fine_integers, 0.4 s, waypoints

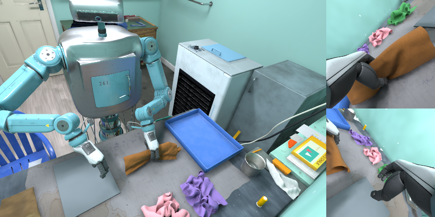R 489 -197 133, 8 3 -100, 94 34 9, 45, tips 15 17 124, 21 76 125, 4 77 125. L 463 62 21, 6 0 -100, -100 1 -6, 16, tips 14 -31 123, 21 -62 125, 4 -64 125. Base. Camera 945 -253 814, -62 46 -64, 53 84 9
48862,-19719,13260,17782,25291,1097,4473,1489,1671,12422,2141,7613,12489,388,7674,12511,46335,6244,2085,-21820,21973,-625,1637,1436,-3133,12341,2120,-6190,12515,430,-6351,12510,0,0,0

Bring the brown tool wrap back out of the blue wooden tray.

48842,-19731,13245,17783,25293,1099,4479,1498,1651,12423,2137,7620,12486,392,7682,12507,46311,6278,1780,-21952,22091,-340,2796,1547,-2387,12430,2134,-6941,12501,429,-6906,12518,-17,-4,0
